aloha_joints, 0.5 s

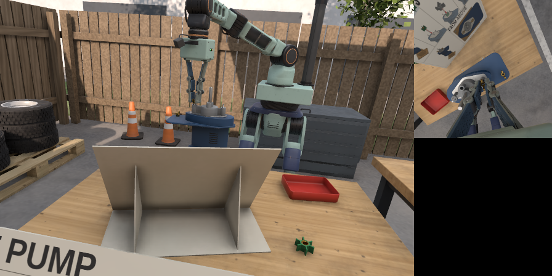R joints 44 69 70 48 -61 90 -172, 645 -247 318, 0 0 -100, -15 -99 0, 12. Torso joints 387. Base. Camera 1473 43 479, -91 -26 -33, -30 95 7
[0.772, 1.206, 1.221, 0.829, -1.071, 1.578, -3.001, 0.08, 0.387, 0.000, 0.000, 0.000]

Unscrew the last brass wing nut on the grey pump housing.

[0.766, 1.206, 1.219, 0.817, -1.070, 1.585, -3.007, 0.18, 0.388, 0.000, 0.000, 0.000]
